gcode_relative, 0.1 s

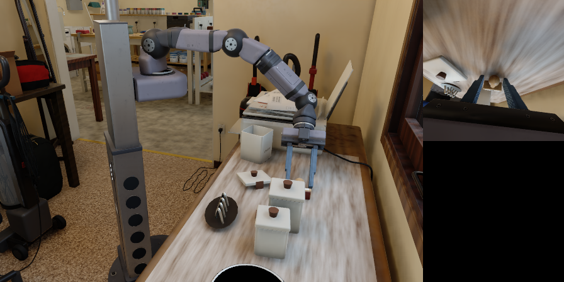R 317 -544 755, -46 -56 -69, 77 -64 0, 55. Camera -254 -1158 1232, 39 83 -40, 91 -42 0

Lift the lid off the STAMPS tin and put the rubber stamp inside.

G91 G1 X0.0 Y0.0 Z0.0 A-0.1 B-0.2 C0.0 S55.1
